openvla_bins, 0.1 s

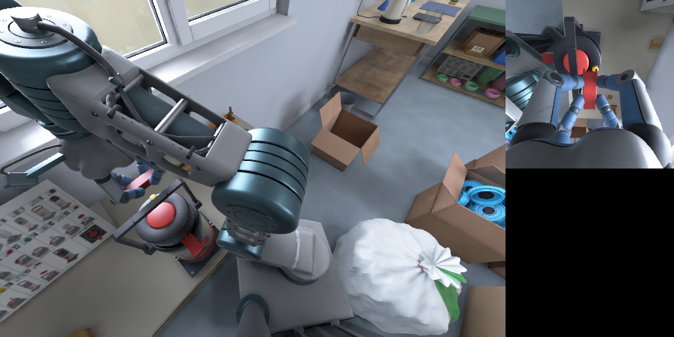R -241 25 384, 0 54 84, -11 -84 53, 31, tips 0 -25 157, 26 0 157, 0 26 157, -26 0 156. Base. Camera 787, 0 -54 -84

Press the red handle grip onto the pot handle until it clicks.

131 137 124 128 128 128 27 128 128 128 128 128 128 128 128 128 128 128 128 128 128 128
